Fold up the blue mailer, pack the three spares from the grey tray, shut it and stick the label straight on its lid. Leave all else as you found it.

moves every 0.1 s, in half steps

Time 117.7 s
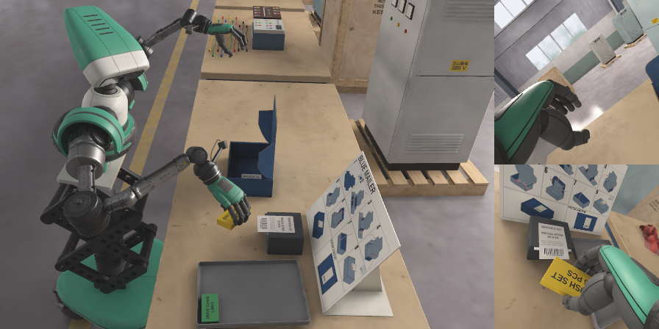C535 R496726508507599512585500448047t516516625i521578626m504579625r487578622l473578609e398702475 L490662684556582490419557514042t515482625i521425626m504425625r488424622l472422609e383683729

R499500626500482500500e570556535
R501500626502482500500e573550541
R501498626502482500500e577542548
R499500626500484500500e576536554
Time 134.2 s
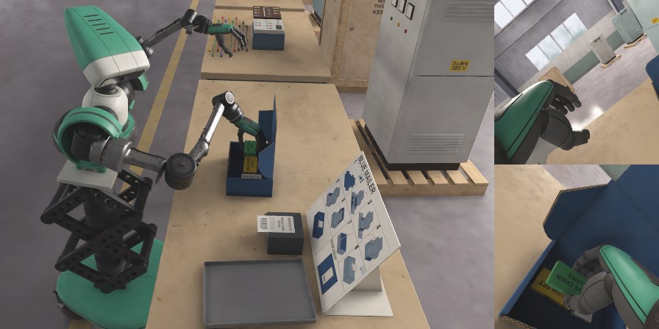C535 R508733613500600499600500499040t515519624i521574626m504574625r487574622l473570610e451711538 L491662684556582490419557514042t515482625i521425626m504425625r488424622l472422609e383683729

R500572496
R500558498
R500544498502500500500
R500526498t499507499i500496499m500497499r500499500
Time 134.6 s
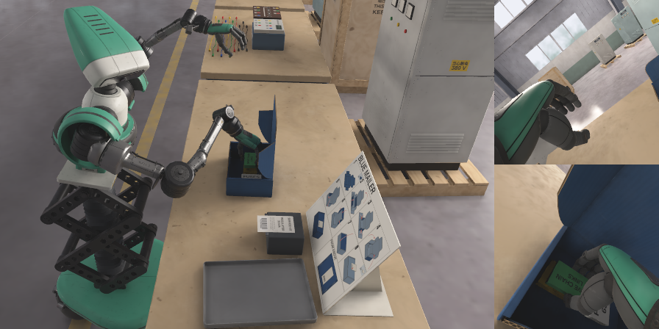C535 R508746613500600500600500499040t515519624i521574626m504574625r487574622l473570610e448718536 L490662684556582490419557514042t515482625i521425626m504425625r488424622l472422609e383683729

R498512500t500501500i500499500m500499500r500499500
Rt500499500i500501500m500501500r500501500l500501500
Rt500499500i500502500m500502500r500502500l500502500
Rt500498500i500503500m500503500r500503500l500503500
Rt500498500i500503500m500503500r500503500l500504500
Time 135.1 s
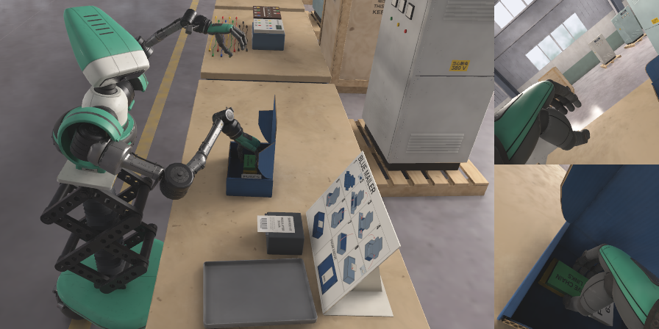C535 R508748613500600500600500499045t515516625i521576626m504576625r487576622l473571610e448719536 L490662684556582490419557514042t515482625i521425626m504425625r488424622l472422609e383683729

Rt500493500i500507500m500507500r500507500l500510500
Rt500495500l500512500
hold
Rl500505499
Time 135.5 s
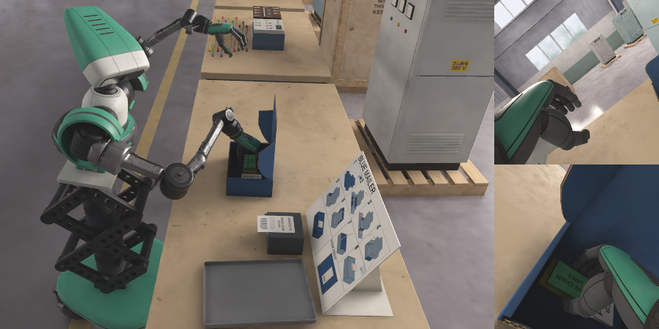C535 R508748613500600500600500499056t515511625i521582626m504582625r487582622l473582610e448719536 L490662684556582490419557514042t515482625i521425626m504425625r488424622l472422609e383683729

hold
hold
hold
hold
R500462500e508478503
